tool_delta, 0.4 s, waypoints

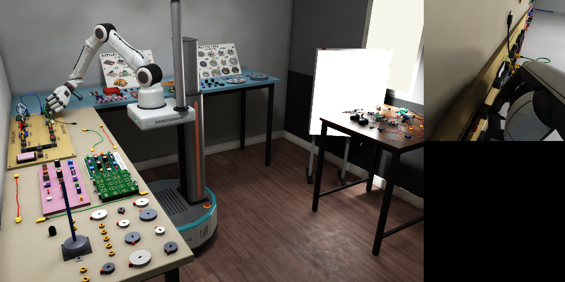R -1003 626 1954, -78 49 -38, 47 7 -88, 0, tips 23 53 154, 26 78 158, 9 64 89, -15 61 79, -32 59 72. Base. Camera 1516, -1 39 92, 100 2 0

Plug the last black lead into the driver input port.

R489500499500510500500t502504498i501495497m499498514r501496513l502497511 B500499500
